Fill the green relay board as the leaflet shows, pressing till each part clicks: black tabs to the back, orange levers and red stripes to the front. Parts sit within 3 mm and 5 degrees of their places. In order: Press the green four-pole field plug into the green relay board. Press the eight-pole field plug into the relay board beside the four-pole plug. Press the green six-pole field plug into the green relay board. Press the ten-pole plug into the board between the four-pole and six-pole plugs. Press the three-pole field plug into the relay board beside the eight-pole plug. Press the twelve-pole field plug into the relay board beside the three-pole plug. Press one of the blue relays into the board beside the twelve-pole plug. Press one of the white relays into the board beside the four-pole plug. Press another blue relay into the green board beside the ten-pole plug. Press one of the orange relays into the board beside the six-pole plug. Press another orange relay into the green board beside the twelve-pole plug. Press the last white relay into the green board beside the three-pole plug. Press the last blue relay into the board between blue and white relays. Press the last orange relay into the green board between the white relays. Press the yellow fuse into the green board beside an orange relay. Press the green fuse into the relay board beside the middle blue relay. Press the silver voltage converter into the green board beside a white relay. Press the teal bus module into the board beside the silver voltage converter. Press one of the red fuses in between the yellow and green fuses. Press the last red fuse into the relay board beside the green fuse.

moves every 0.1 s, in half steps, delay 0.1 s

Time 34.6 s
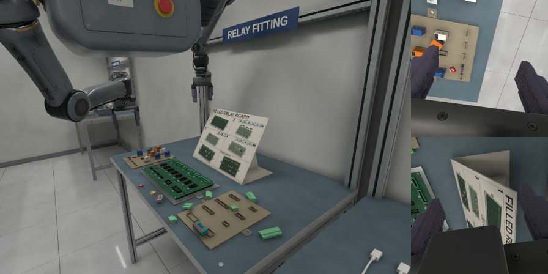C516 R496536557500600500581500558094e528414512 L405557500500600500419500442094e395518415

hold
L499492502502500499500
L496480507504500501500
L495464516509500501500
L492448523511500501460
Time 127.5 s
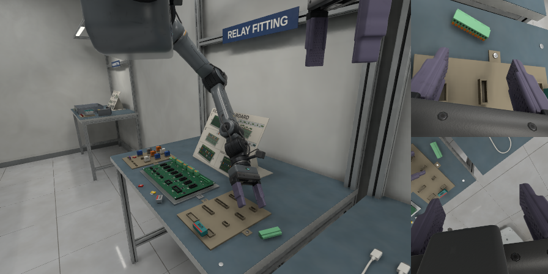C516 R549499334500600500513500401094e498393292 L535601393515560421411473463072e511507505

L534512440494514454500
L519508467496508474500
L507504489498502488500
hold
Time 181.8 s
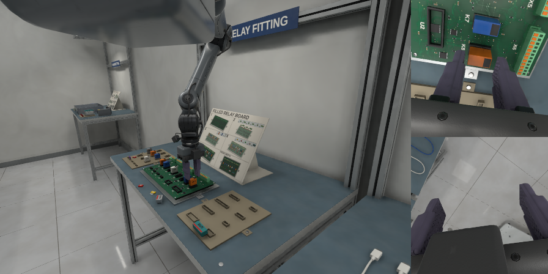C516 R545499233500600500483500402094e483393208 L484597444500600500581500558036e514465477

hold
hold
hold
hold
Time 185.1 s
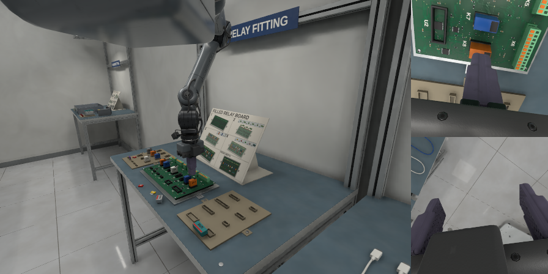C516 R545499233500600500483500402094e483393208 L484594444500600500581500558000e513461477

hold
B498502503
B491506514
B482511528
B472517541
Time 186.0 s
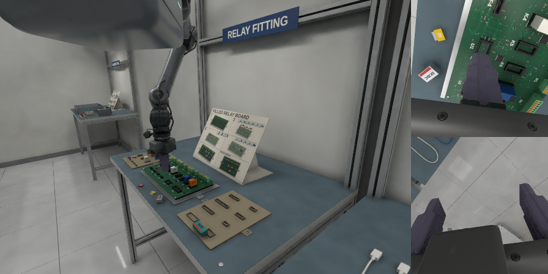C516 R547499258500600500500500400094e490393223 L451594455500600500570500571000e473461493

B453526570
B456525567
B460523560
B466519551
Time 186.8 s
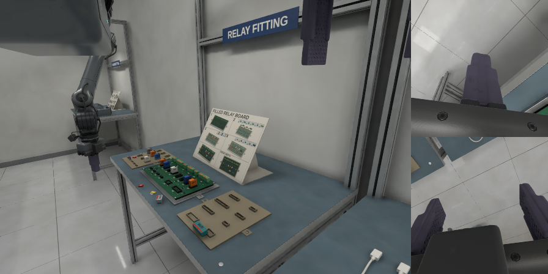C516 R537499305500600500534500406094e496393254 L380594459500600500542500591000e389461502

hold
hold
hold
hold
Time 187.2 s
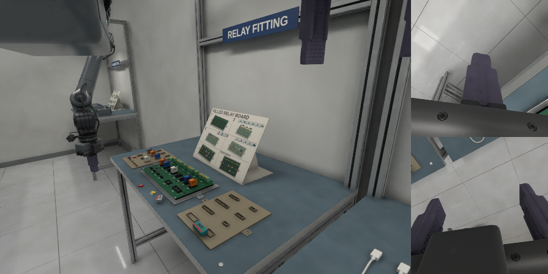C516 R538499306500600500534500406094e496393254 L380594458500600500542500591000e389461502

hold
L509498516500492500500
L519498536500484500510
L536496564500472500500
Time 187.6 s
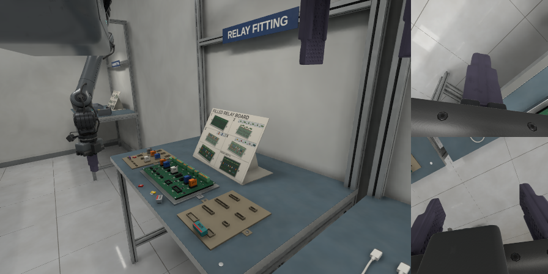C516 R537499306500600500534500406094e496393254 L380594460500600500539500592000e388460502

L551496585500460500520
L557500600500454500500
L559504605500452500506
L561508605500452500500
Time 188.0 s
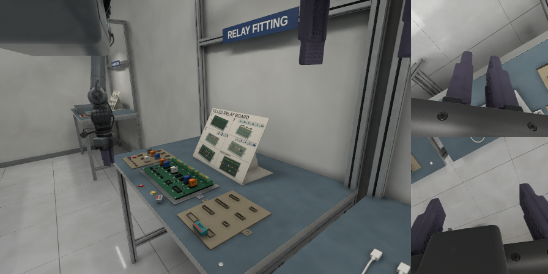C516 R537499306500600500534500406094e496393254 L391593477500600500512500599020e388452503

L562510607500452500500
L561514605500452500500
L561516605500452500500
L559520599500454500500
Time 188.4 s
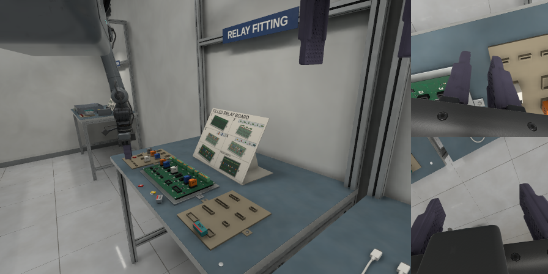C516 R537499306500600500534500406094e496393254 L404596501500600500475500597024e389451504

L553522591500458500500
L539518567500468500500
L525510542500480500500
L511506522
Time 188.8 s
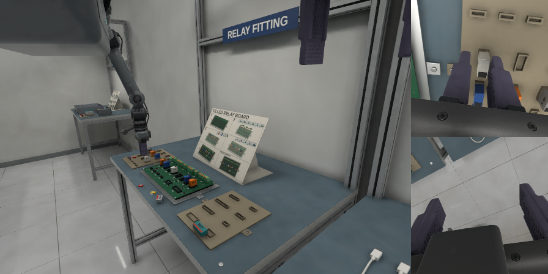C516 R538499306500600500534500406094e496393254 L416600521500600500446500584024e395459505

L504502507502498499500
hold
L498500499500500500500
hold
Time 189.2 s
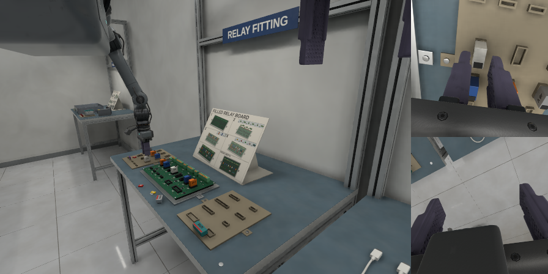C516 R537499306500600500534500406094e496393254 L417600523500600500443500582024e396460505

L500500500
L500506500
L500512500
L500520500500498500500
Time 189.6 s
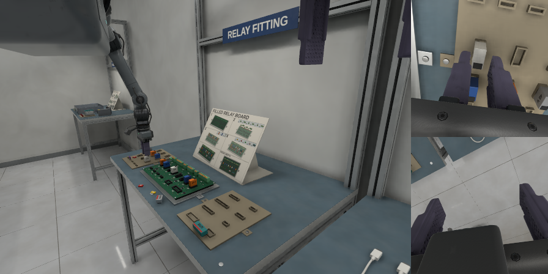C516 R537499306500600500534500406094e496393254 L417601523500600500443500582024e396461505

L502526499
L499526498
L499524498
L500516500
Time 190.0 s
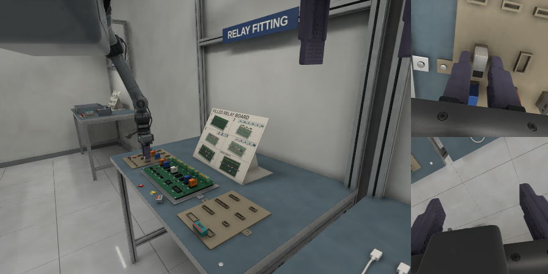C516 R537499306500600500534500406094e496393254 L417606523500600500442500582024e398465505

L500510500500500500476
hold
hold
L500500500
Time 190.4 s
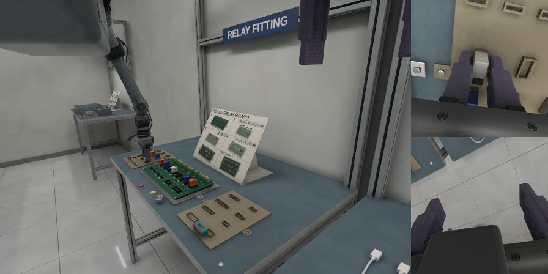C516 R537499306500600500534500406094e496393254 L417609523500600500442500582023e399468504

hold
hold
L500498500
L502490499
L505480496
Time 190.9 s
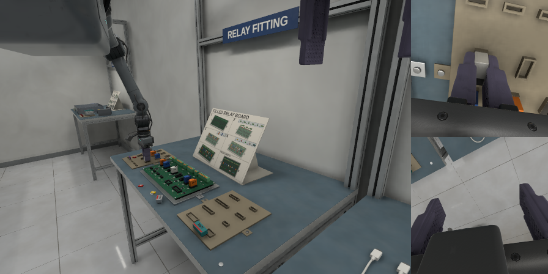C516 R537499306500600500534500406094e496393254 L417609523500600500442500582014e399468504

L517464480
L536452460
L555450439
L568456423
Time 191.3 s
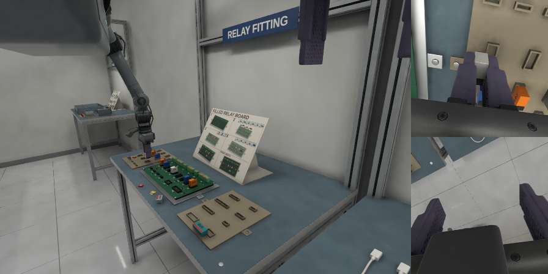C516 R537499306500600500534500406094e496393254 L421601518500600500442500582014e396461505

L580464411
L582474406
L584482405
L582490406e547534504
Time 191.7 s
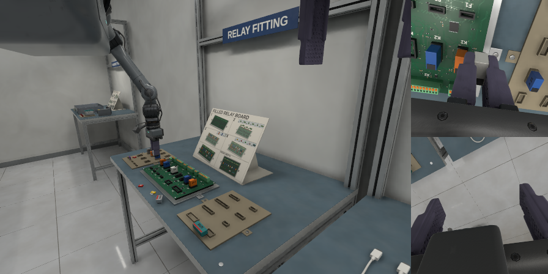C516 R537499306500600500534500406094e496393254 L438593500500600500442500582014e397460505

L584494405e559542503
L587498407
L580510405
L579522409
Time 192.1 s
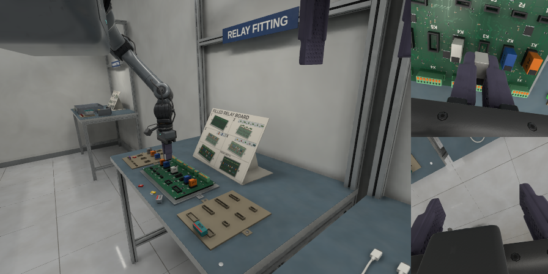C516 R537499306500600500534500406094e496393254 L456591479500600500442500582014e409469506

L567532425
L550538443
L526534467
L510526486
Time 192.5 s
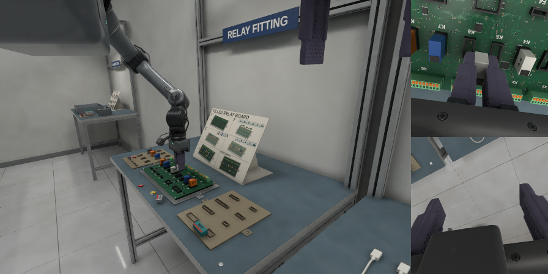C516 R538499306500600500534500406094e496393254 L471598462500600500442500582014e425483501

hold
hold
hold
hold
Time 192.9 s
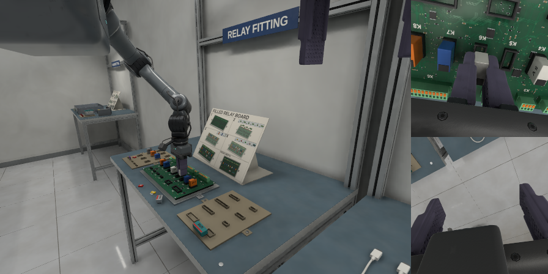C516 R537499306500600500534500406094e496393254 L472601460500600500442500582014e427486499

L500500500
L502500499
hold
L502500499
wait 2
L500504500
L500508500
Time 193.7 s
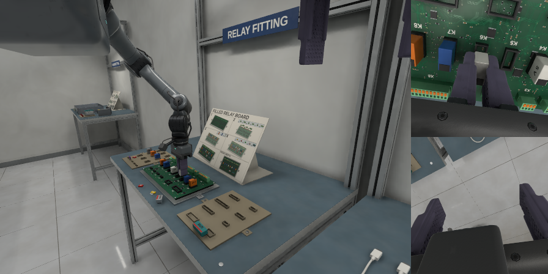C516 R537499306500600500534500406094e496393254 L473601460500600500442500582014e427486499

L499512498
L499516498
L500516500
L499516498
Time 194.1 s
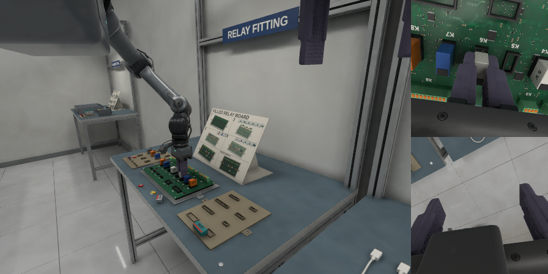C516 R537499306500600500534500406094e496393254 L473604460500600500442500582014e427487499

L499518498
L499520498
L502516499
hold
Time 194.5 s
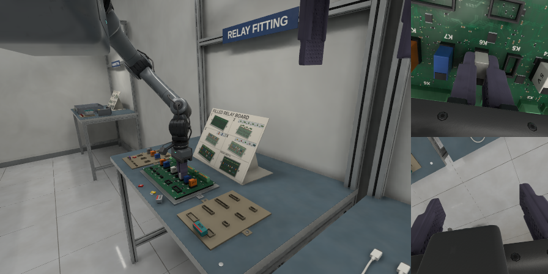C516 R537499306500600500534500406094e496393254 L472605460500600500442500582014e428488498

L502506499
L502500499e505496503
L502498499
hold
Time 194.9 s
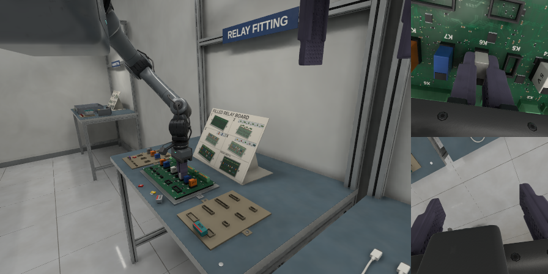C516 R537499306500600500534500406094e496393254 L472605460500600500442500582014e428488498

hold
hold
L502498499500500500510
hold
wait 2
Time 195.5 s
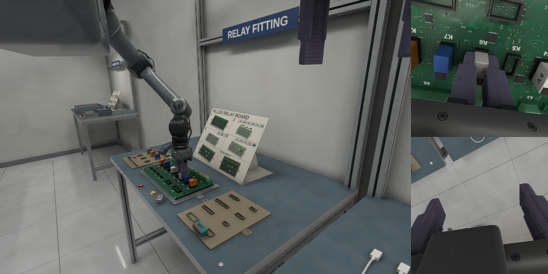C516 R537499306500600500534500406094e496393254 L472605460500600500442500582014e428488498

hold
hold
L496496501
L498486501
